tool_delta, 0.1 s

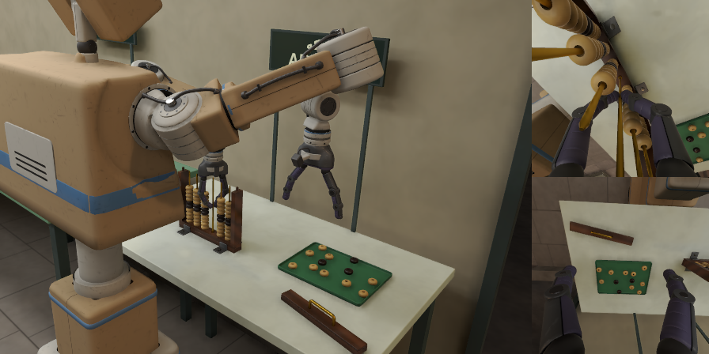R 124 426 974, 0 100 0, -77 0 64, 126, tips 0 -74 146, 0 74 147. L -140 585 1303, 0 100 1, 91 0 41, 0, tips 0 8 146, 0 -9 147. Base. Camera 712, 2 35 94, 100 -4 0

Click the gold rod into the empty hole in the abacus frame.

R500500500500500500500 L500500502500500500499t500495498i500509496 B500500500
